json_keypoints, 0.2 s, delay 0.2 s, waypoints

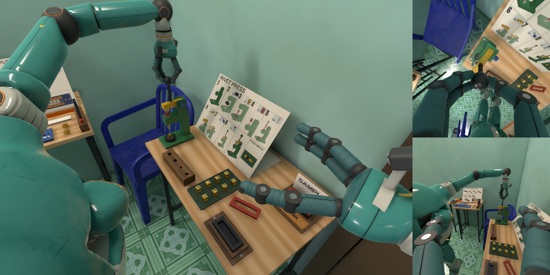R 400 -148 453, -22 97 -7, 97 23 3, 126, tips 0 -75 146, 12 74 147, -12 74 147. L 488 480 318, -2 0 -100, 56 -83 -1, 23, tips 0 20 144, 12 -20 146, -12 -20 146. Base. Camera 191 -274 670, 41 65 -63, 85 -53 0
{"right": {"points": [426.8, -264.5, 461.0, 328.9, -164.3, 450.4, 471.1, -131.3, 455.1], "thumb": [0.0, -74.9, 145.6], "index": [11.5, 73.6, 146.7], "middle": [-11.5, 73.6, 146.7]}, "left": {"points": [490.1, 480.6, 438.2, 499.7, 462.2, 318.0, 475.6, 498.2, 318.4], "thumb": [0.0, 20.3, 144.3], "index": [11.5, -19.9, 145.9], "middle": [-11.5, -20.5, 145.8]}, "base": [0.0, 0.0, 0.000]}

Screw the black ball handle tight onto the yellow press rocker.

{"right": {"points": [427.2, -264.7, 461.6, 329.2, -164.5, 450.9, 471.5, -131.5, 455.4]}, "left": {"points": [488.9, 478.7, 436.1, 481.7, 466.4, 316.1, 490.6, 494.1, 316.3], "thumb": [0.0, -2.7, 134.3], "index": [11.5, -1.9, 139.9], "middle": [-11.5, -1.5, 138.8]}, "base": [-0.1, 0.0, 0.000]}
